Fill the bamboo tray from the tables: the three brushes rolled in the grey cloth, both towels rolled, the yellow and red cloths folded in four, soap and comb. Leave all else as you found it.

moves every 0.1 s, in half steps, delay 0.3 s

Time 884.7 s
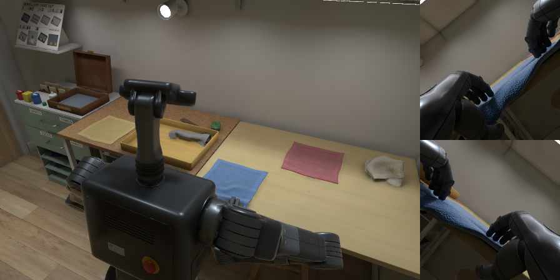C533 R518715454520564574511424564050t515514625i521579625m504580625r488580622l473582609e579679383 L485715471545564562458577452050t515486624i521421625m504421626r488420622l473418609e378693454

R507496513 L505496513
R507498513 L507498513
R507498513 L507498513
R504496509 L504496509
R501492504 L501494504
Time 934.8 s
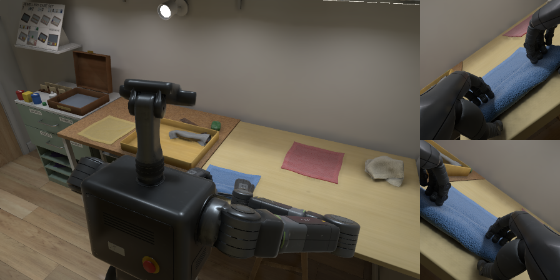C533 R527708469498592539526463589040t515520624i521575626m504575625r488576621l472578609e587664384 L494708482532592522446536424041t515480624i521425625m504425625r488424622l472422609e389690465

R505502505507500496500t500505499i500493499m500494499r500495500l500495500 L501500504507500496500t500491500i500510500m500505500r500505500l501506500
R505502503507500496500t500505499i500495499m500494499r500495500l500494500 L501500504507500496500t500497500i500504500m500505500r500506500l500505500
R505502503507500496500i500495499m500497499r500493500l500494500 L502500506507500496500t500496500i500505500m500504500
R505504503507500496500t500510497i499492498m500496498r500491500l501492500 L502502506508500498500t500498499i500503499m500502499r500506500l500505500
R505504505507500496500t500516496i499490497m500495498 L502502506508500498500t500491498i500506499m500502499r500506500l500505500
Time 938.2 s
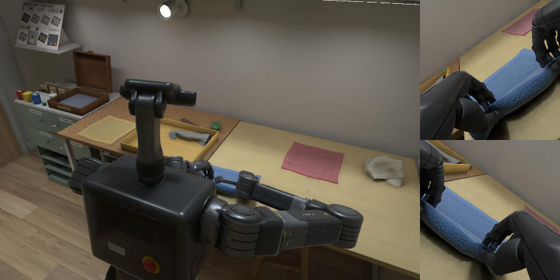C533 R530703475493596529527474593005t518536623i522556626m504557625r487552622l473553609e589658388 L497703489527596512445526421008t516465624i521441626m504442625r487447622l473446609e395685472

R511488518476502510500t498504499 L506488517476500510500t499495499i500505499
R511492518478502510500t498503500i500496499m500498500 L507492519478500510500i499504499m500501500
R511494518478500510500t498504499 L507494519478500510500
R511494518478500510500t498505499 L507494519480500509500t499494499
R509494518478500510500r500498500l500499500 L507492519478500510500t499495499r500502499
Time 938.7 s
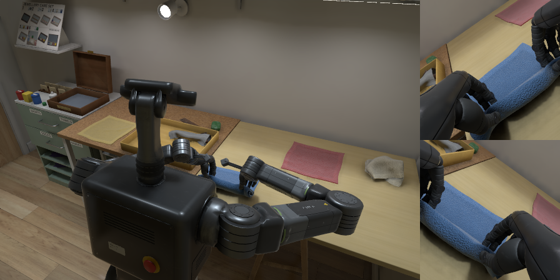C533 R532701478483598508529497596006t518535624i521556626m504556625r487551622l473552609e589651393 L499700492518598492443503418009t517466625i522442626m504443625r487448622l473447609e401680478

R509496518480500509500t498503499 L507496519480500509500l500501500
R508498516484500508500 L506500517482500509500m500502500
R510500514486500508500l500499500 L508502516486500508500
R510502514485500506500t498502500 L508502514486500508500
R510502514485500506500e488492524 L506502515486500508500
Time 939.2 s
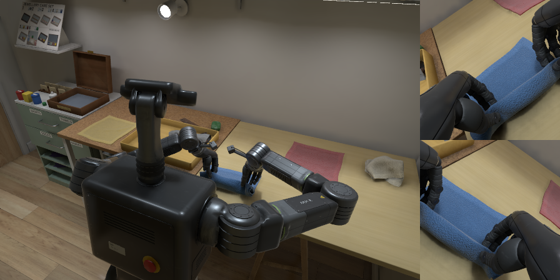C533 R534700482475596490528517594005t517535624i521555626m504556625r487550622l472552609e587648399 L501700496509596474444483419009t516467625i521442626m504442625r487449622l473447609e408676481

R508502514485500506500e488492524 L506502515485500506500
R506502515487500505500 L508502514487500505500
R508506514491500504500 L508506514491500504500
R508506516495500503500 L508508516495500503500
R508508516497500503500 L506508517496500501500
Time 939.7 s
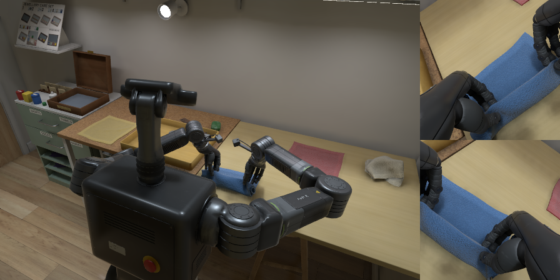C533 R537701486469592478527531591005t516535625i521554626m504555625r487549622l472551609e584646404 L503701500503592461445469422009t516467625i521442626m504443626r487449622l473448609e415674483

R506508515 L506510515
R505510513 L505510513502500499500
R507512511503500497500 L507512511504500499500
R507512511505500497500 L507512511506500498500
R504510507 L504510507
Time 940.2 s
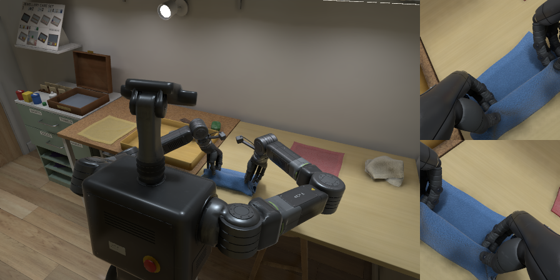C533 R539703490466590473526537589005t516535625i521554626m504555625r487549622l472551609e581647408 L505703504500590456446463424009t516467625i521442626m504443626r487449622l473448609e419672483

Rl500499500 L501504504
hold
Lt499495499
Rr500499500 L498498499
R500498500502500499500l500501500 L498498499501500498500
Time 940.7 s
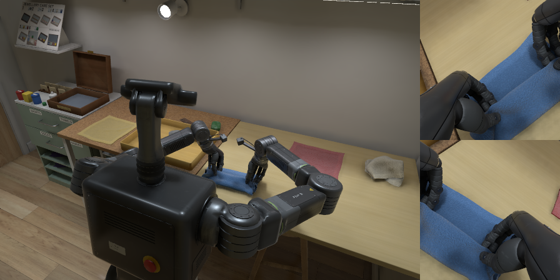C533 R540706492467591475526534590005t516535625i521554626m504555625r487549622l472551609e581649409 L507706506501591458446465423009t516467625i521442626m504443626r487449622l473448609e420673483

R500498500507500496500t499497500i500505501m499505501r500507501l498507501 L499498498507500496500t499501499i500497500m500496500r500494501l498493501
R500498500515500494500t499487500i500516501m499516501r499518501l498518502 L500498500514500492500t499511499i500486500m500485500r500481501l498485502
R498498499519500493500t499481500i500522500m500517500r499527500l499526501 L499498498518500491500t499518499i500480499m500480499r500477501l499476501
R498498499519500493500t499481499i500520499m500519499r500520499l502525499 L501496498518500489500t500518499i500482499m500482499r501477499
R498498499519500493500t500485499r502510499 L501496498516498490500t500511499
R499496498521502493500t500494499m500507500r501508499 L501498498518498489500t500504500l502492498
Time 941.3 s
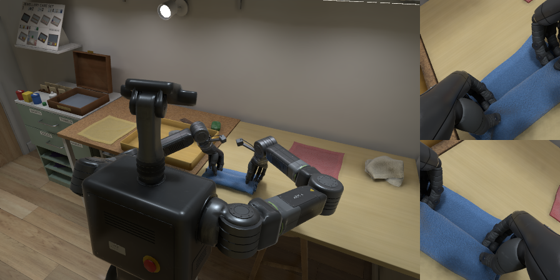C533 R540706493470593481527528592020t515528625i521563627m504564626r487560623l470561611e582649406 L507706507504593464445472421022t515472625i521435626m504435626r487438623l471438611e417675482

R498494501523502492500t500499500e511502481 L501496498522500488500
R498494501526500489500t500502500 L501494498526500487500e474508494
R498492501528500487500 L500492500528500489500
R498494501528500487500 L500492500528500489500
R498492501528500489500 L500494500528500487500
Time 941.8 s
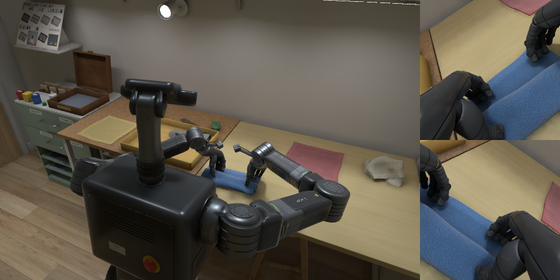C533 R540706493475597496529512595052t515512624i521579625m504579625r487579622l472582610e584650403 L508706507512597478444488418050t515486624i521421625m504421625r488420621l472420609e413677480

R499492502528500489500 L500492500526500487500
R498492501524500490500t500501500 L499494498524500490500
R498492501520500491500 L500490500522500490500
R498490499518500491500 L501492498518500491500
R498490499518500491500t500501501 L500488500518500491500
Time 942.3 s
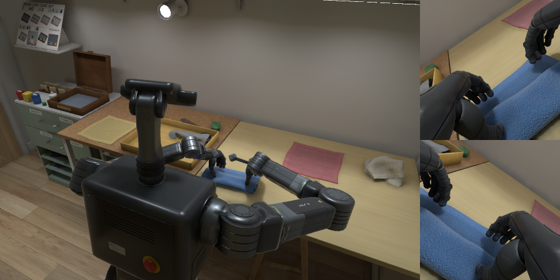C533 R541705495486597519528486595051t515513624i521579625m504579625r487580621l472582610e586654398 L509705508523597500444514418051t515486625i521421625m504421625r488420621l473418609e407680478

R498490499518500491500e501510489 L499490498518500491500
R498492499518500491500 L499490498516500492500
R498494499t500501500 L499494496511500495500
R500496500t500500499 L499496498
hold
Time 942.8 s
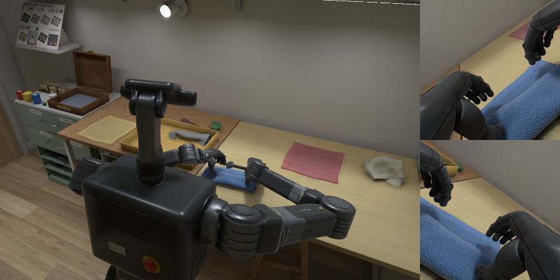C533 R541703496494594534527469591050t515514625i521579625m504579625r487580621l472582610e586658394 L509702509531594517446532422051t515486625i521421625m504421625r488420621l473418609e404683475

hold
hold
R493492489493500504500t500495500i500506500m500506500r500505500l500506500 L494492491492500502500t500505500i500495500m500495500r500495500l500497500
R489486480485500506500t500489500i500511500m500511500r500511500l500510499 L490486484485500506500t500510500i500490500m500489500r500490500l500493500
R486480477482500509500t500488500i500512500m500512500r500511500l500510498 L486480479480500509500t500512500i500488500m500488500r500488500l500491499
